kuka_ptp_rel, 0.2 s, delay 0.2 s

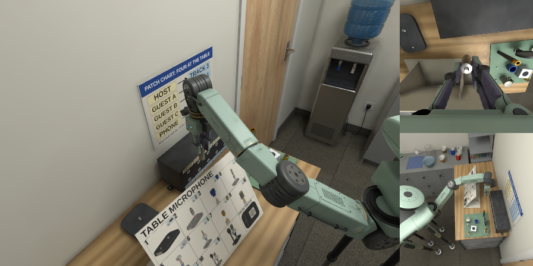R joints -6 123 85 53 66 113 -11, 752 -244 246, 1 0 -100, -67 -74 -1, 22. Torso joints 603. Base. Camera 701 374 828, 6 -77 -64, -100 -4 -6

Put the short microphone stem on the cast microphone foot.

PTP_REL {A1 -0.03, A2 0.06, A3 -0.05, A4 0.11, A5 -0.04, A6 0.00, A7 -0.10}
GRIP(12.7)
SET_base({forward 20.5, left 40.5, turn_left -1.78})
